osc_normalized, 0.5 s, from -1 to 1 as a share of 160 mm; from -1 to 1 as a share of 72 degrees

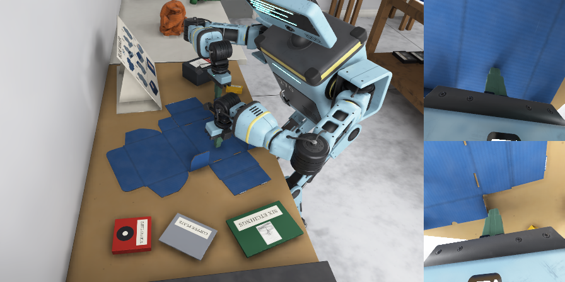R 381 -163 78, 0 -1 -100, 2 -100 1, 0. L 496 40 17, 1 -21 -98, -100 -2 -1, 0. Base. Camera 992 828 841, -39 -65 -66, -87 49 3

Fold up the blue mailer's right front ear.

[-0.008, 0.358, -0.281, 0.000, 0.000, 0.000, 1.00, 0.000, 0.000, 0.000, 0.000, 0.000, 0.000, 1.00, 0.000, 0.000, 0.000]
